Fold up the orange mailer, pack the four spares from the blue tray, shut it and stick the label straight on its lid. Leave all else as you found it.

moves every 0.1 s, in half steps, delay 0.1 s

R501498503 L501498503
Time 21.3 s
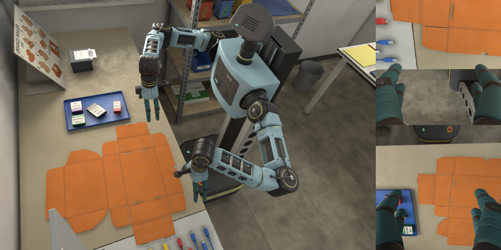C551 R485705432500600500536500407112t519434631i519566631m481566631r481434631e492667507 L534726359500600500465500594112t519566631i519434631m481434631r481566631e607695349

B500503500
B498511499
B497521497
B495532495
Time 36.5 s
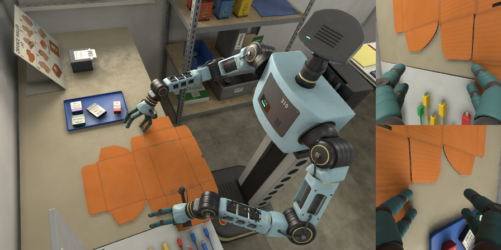C551 R470750440453576456427438471080t519452631i519548631m481548631r481454631e564701500 L511748330436577500573562529104t519560631i519440631m481440631r481559631e623708315

R498466496 L498468499
R512456484498498492500r500486498 L490456497508496498500
R548462465496496484500r500494499 L492458498522492494500r500502499
R588480449493492473500r500506501 L498472499533486491500r500493503
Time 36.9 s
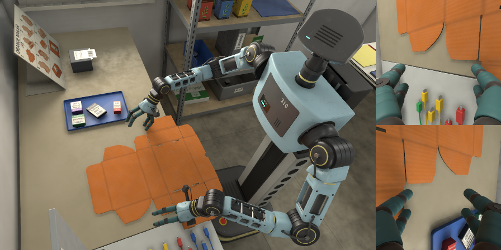C551 R471746440454577455426439471080t519452631i519548631m481548631r481442630e564700500 L512744330436577501573561530104t519560631i519440631m481440631r481570627e622708315

R611492440491490467500r500510502 L502484501541484489500r500490504
R619500435491490464500 L500488500544484488500
R622502434492488463500 L499490502545484490500r500495502
R622502434492488463500r500503500 L499492502545482490500
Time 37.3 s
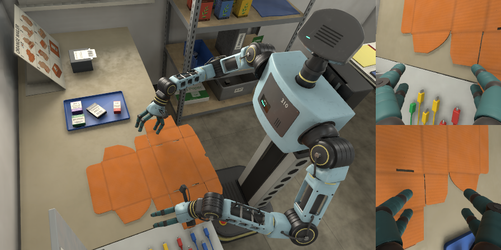C551 R486744431468581451419450470080t519452631i519548631m481548631r481448631e566700502 L511741330440579511573549547104t519560631i519440631m481440631r481563630e620708315

R622502434490488462500 L502492501545482490500
R624502434490490462500 L502492501547482488500r500499500
R624502434490490462500 L502490501545484490500
R612514438492490465500 L501492503545484490500
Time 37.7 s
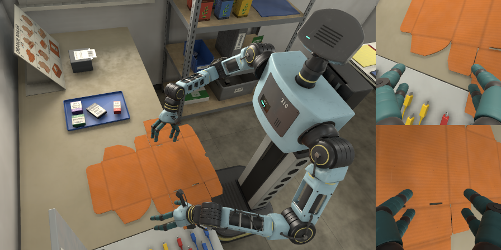C551 R506744420488583445412465467080t519452631i519548631m481548631r481451631e569702501 L511740331443578526570530565104t519560631i519440631m481440631r481561631e618708316

R591534447494490471500 L502492501544482488500
R560544461494494478500 L501492503544482488500
R532544477 L501492503545482487500
R512538488499498495500 L501492503545482490500
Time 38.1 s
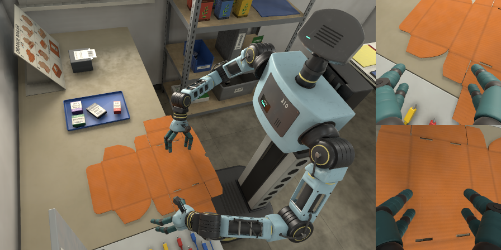C551 R521748411505581442409479464080t519452631i519548631m481548631r481451631e572706498 L511738331445573540565507576104t519560631i519440631m481440631r481560631e617709318

R502532497 L501492503545482490500
R498524499 L503492502545484490500
L503494502544484488500
L501494503545484490500
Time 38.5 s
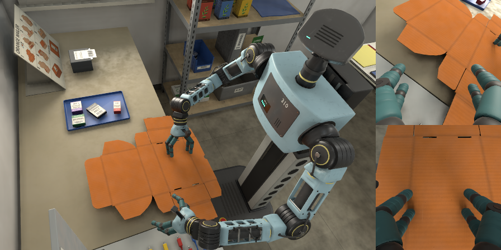C551 R522753409507581441409481463080t519452631i519548631m481548631r481451631e572707496 L511737332445565553556482581104t519560631i519440631m481440631r481560631e616710320

L498494503544482488500
L498494503545482487500
Rr500501501 L499494502545482487500
Rm500501500 L499496502545482490500
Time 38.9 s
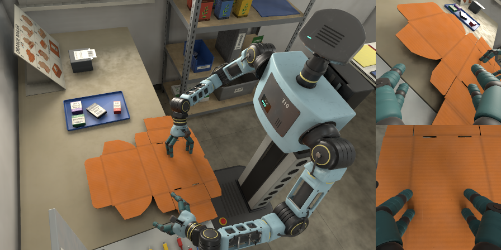C551 R522753409508581442409482463080t519452631i519548631m481548631r481451630e572707496 L511736333443554562547459578104t519560631i519440631m481440631r481560631e615711322

L498496503545482490500
L500496504545482490500
Rr500501502 L500498504544484488500
L501498503544484488500
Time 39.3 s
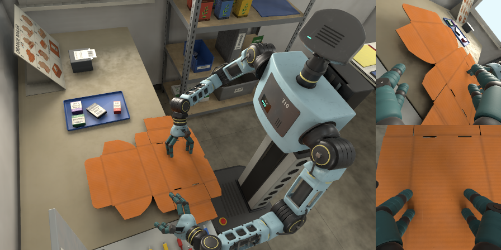C551 R522753409508581442409482463080t519452631i519548631m481548631r481451630e572707495 L511735333440540569536437569104t519560631i519440631m481440631r481560631e614712325

L498498503544484488500
L498500503547482488500
Rr500502501 L498500503547482488500
R500514500 L496500502544482488500
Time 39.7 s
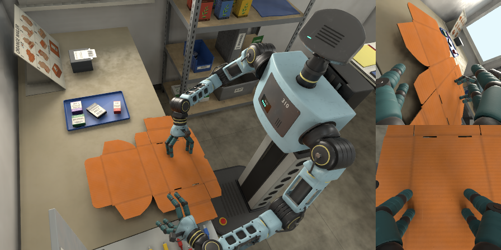C551 R522753409508581442409482463080t519452631i519548631m481548631r481451631e572707495 L511734333436527572525419553104t519560631i519440631m481440631r481560631e614713329

Rm500502500 L491502504538484490500
L480520507530488492500
L463554508
L460564509508496498500
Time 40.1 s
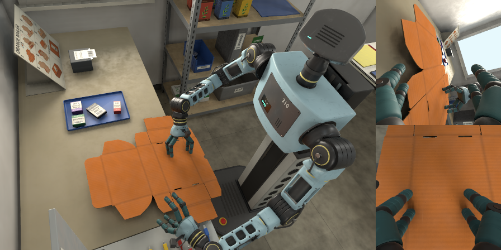C551 R523753409508581442409482463080t519452631i519548631m481549631r481451631e572707495 L510735334430514570516408535104t519560631i519440631m481440631r481560631e613714333

L471550506
hold
hold
hold
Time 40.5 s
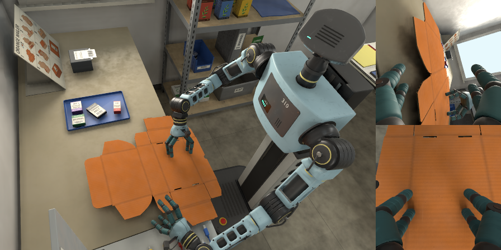C551 R522753409508581442409483463080t519452631i519548631m481548631r481451631e572707495 L505743335429512570515406531104t519560631i519440631m481440631r481560631e606713333

hold
L491500523
L483500548
L477500568
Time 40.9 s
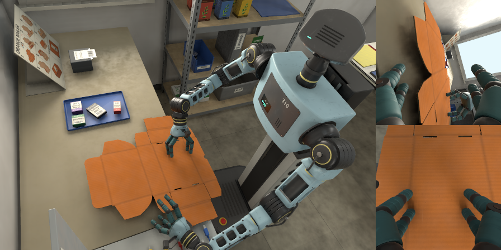C551 R522753409508581442409483463080t519452631i519548631m481548631r481451631e572707495 L504743338429512570515406532104t519560631i519440631m481440631r481560631e606713334

L476500574500498500500
L475500571
L477500568
L477500563
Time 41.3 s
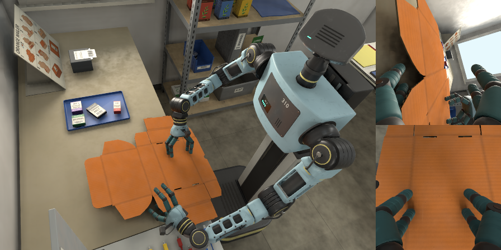C551 R523753409508581442409483463080t519452631i519548631m481548631r481451631e572707495 L500743348429513569514406532104t519560631i519440631m481440631r481560631e606714339

R500514500497500501500 L477500556
R498516499501500494500 L483500541
R495518497504500486500
R495522497507500481500
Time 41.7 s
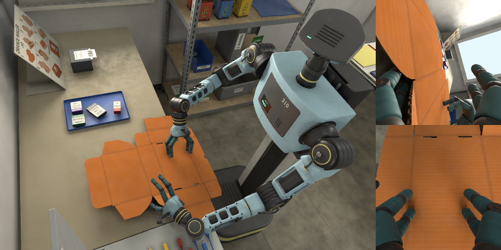C551 R522753409510581442408485463080t519452631i519548631m481549631r481451631e571707495 L497743356429512569514406532105t519560631i519439631m481440631r481560631e605714343

R493524496509500477500
R494526499510500476500r500502500 Li500503501
R494528499510500476500 Li500504501
hold
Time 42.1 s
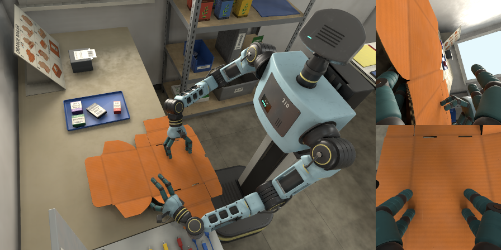C551 R521754409520582446407498462080t519452631i519548631m481548631r481451631e567707491 L497743357429512569514406531107t519560631i519436630m481440631r481560631e605714344

R500524500504500489500 Li500506502
R502524501 Lm500501500
Li500506502
Rm500503502 Li500507502
Rr500501501
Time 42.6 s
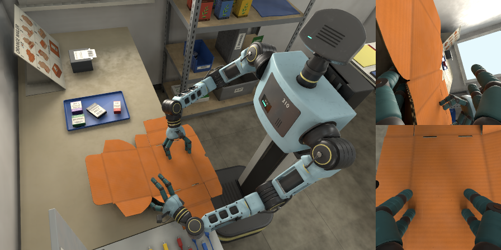C551 R521754409522582447407501462080t519452631i519548631m481548630r481452631e565707489 L497743357429512569515406531106t519560631i519437630m481439631r481560631e604714344

L505496503495504504500i500507502
L518486506488510516500i500508502
Rm500504502 L531480511480516526500m500502500
Rr500501500 L538480515476520533500
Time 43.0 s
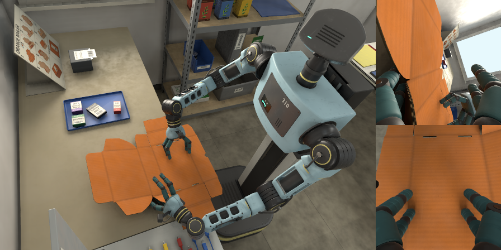C551 R521754409522582447407500462080t519452631i519548631m481547630r481451631e565707489 L499742357430511571520408534105t519560631i519439631m481439631r481560631e605714344

Rm500505502 L540486519474520533500
L539494520470520531500
L538500522468520530500m500503501
Rm500506501 L537504524468520527500
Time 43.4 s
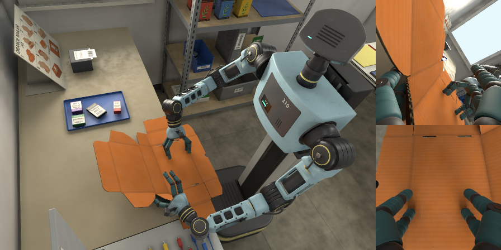C551 R521754409521582447407500463080t519452631i519548631m481547631r481451631e565707489 L505739360436510576540420544104t519560631i519440631m481439630r481560631e609715343

L534508525466518526500
L532512525463516524500
L530514524461516523500m500504502
Rm500507501 L530516524460514521500i500507502
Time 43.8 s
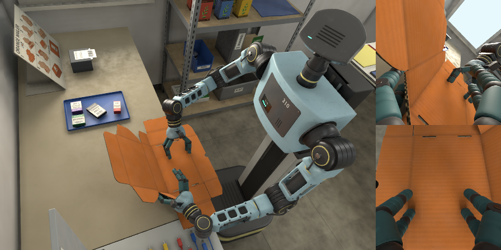C551 R521754409521582447407500463080t519452631i519548631m481547631r481451631e565707489 L511741363441516579556437554104t519560631i519439631m481438630r481560631e613717343

L527516525458512520500m500505502e534506490
L525518524457510519500i500508502
L523520525456508516500
Rm500508501r500501500 L519520523456506516500
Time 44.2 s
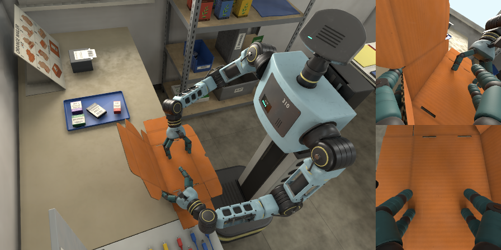C551 R521754409521582447407500463080t519452631i519548631m481547632r481451631e565707490 L516743366443528577566459563106t519560631i519437630m481439631r481560631e619717342

Rm500508500 L517520522458506517500i500511503m500506501
L515518522458508517500
Rm500508500 L513516521458510520500i500513503
L509514519460514521500
